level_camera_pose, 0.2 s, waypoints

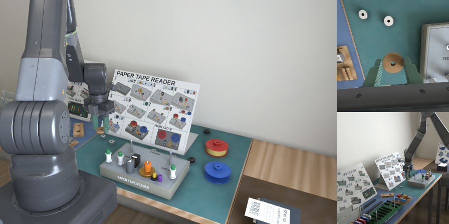R -247 531 940, 0 100 0, 91 0 -42, 39. Base. Camera 1389, 2 43 90, 100 -4 0
R438633485500600500591500458039 B500500500

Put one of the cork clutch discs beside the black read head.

R449627480500600500591500458029
